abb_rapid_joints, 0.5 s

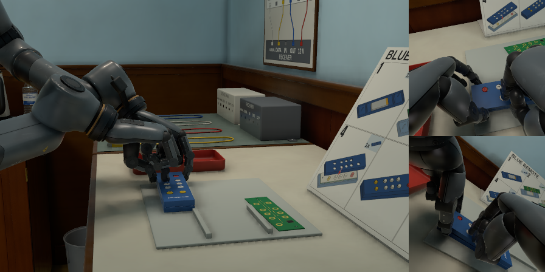R joints -6 13 -62 103 -54 -68 81, 415 31 38, 36 3 -93, 93 -11 35, 0, tips 24 44 81, 24 48 124, 6 44 75, -13 40 67. L joints 9 56 -59 121 4 -43 92, 437 84 26, -4 -46 -89, -100 -5 6, 27, tips 15 -16 123, 26 -75 125, 6 -44 63, -13 -42 57. Torso joints 709. Camera 230 -805 275, 29 94 -19, 95 -30 0
T_ROB_R: MoveAbsJ [-6.1,12.5,-62.0,103.2,-54.4,-67.9,80.5], vmax, fine, tool0;
T_ROB_R: g_MoveTo 0.0;
T_ROB_R: Set_thumb [23.5,43.8,80.8];
T_ROB_R: Set_index [23.5,47.6,124.0];
T_ROB_R: Set_middle [5.6,43.6,75.3];
T_ROB_R: Set_ring [-13.1,40.1,67.0];
T_ROB_L: MoveAbsJ [8.9,56.0,-59.0,121.4,3.7,-42.9,92.5], vmax, fine, tool0;
T_ROB_L: g_MoveTo 26.8;
T_ROB_L: Set_thumb [15.3,-16.4,123.4];
T_ROB_L: Set_index [26.1,-75.1,124.8];
T_ROB_L: Set_middle [5.6,-44.3,63.5];
T_ROB_L: Set_ring [-13.5,-42.1,56.8];
Set_torso [709.0];

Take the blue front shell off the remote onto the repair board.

T_ROB_R: MoveAbsJ [-5.9,12.4,-61.9,101.7,-53.7,-67.7,80.7], vmax, fine, tool0;
T_ROB_R: Set_thumb [23.5,44.1,80.8];
T_ROB_R: Set_index [23.5,46.8,124.0];
T_ROB_R: Set_middle [5.6,43.5,75.5];
T_ROB_R: Set_ring [-13.0,40.2,67.1];
T_ROB_L: MoveAbsJ [9.9,57.0,-59.6,122.3,3.9,-43.1,93.4], vmax, fine, tool0;
T_ROB_L: g_MoveTo 11.2;
T_ROB_L: Set_thumb [21.8,-48.7,115.3];
T_ROB_L: Set_index [23.1,-42.6,113.6];
T_ROB_L: Set_middle [5.6,-44.3,63.4];
T_ROB_L: Set_ring [-13.3,-41.3,57.5];
